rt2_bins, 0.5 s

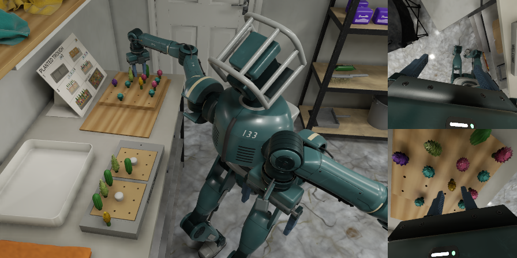R -52 -770 132, 0 0 -100, -97 23 0, 41. L 319 260 352, 0 0 -100, 0 -100 0, 110. Base. Camera 727 416 960, -54 -53 -66, -71 70 2

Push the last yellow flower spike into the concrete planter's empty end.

0 129 128 86 128 128 128 160 128 128 128 128 128 128 0 128 128 128
